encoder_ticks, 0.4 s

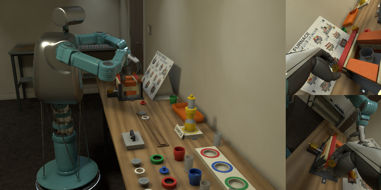R joints 79 48 -73 120 84 -62 -6, 415 -91 145, 0 0 -100, 26 97 0, 27, tips 15 26 124, 21 68 125, 4 67 125. L joints 97 40 -95 107 63 -57 45, 537 105 145, 0 0 -100, -86 50 0, 26, tips 15 -26 124, 21 -67 125, 4 -68 125. Torso joints 290. Base. Camera 124 -2000 699, 21 92 -32, 97 -22 -1
2947,2592,1214,3419,3001,1346,1982,27,15,26,124,21,68,125,4,67,125,3156,2505,970,3263,2760,1401,2563,26,15,-26,124,21,-67,125,4,-68,125,290,0,0,2048

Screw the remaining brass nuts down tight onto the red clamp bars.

2948,2592,1215,3420,3001,1344,1985,20,15,31,124,21,65,125,4,63,125,3157,2505,972,3264,2763,1399,2560,19,15,-31,124,21,-62,125,4,-63,125,290,0,0,2048
